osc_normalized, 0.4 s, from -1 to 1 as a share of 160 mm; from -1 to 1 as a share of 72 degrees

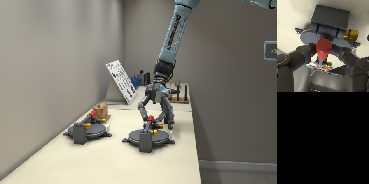R 582 -347 981, 45 50 -74, -86 47 -20, 21, tips 0 -23 175, 30 95 176, 0 21 177, -30 95 176. Camera 1143 932 1345, -36 -92 -17, -93 36 0

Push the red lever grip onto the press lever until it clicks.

[-0.008, -0.010, 0.002, 0.000, 0.000, -0.001, 0.69, 0.000, -0.066, 0.017, 0.000, 0.000, 0.000, 0.000, 0.096, 0.033, 0.000, 0.000, 0.000]
